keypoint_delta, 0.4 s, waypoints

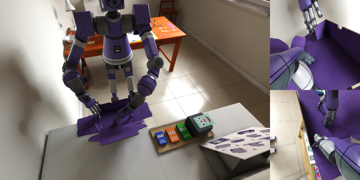R -341 754 533, -41 88 24, 75 48 -45, 30, tips 55 104 74, 26 143 97, 4 154 101, -18 145 98. L -89 829 463, -1 100 -3, 93 2 36, 96, tips 15 10 123, 21 -106 124, 5 -106 125, -13 -107 121. Base. Camera 1644, -1 75 67, 100 1 0

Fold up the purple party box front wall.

R471495503516514493512503494t500500500i502502497m500499501r500500500 L498520505505492504521507515t501498500i500500500m503516503r500500500 B500500500
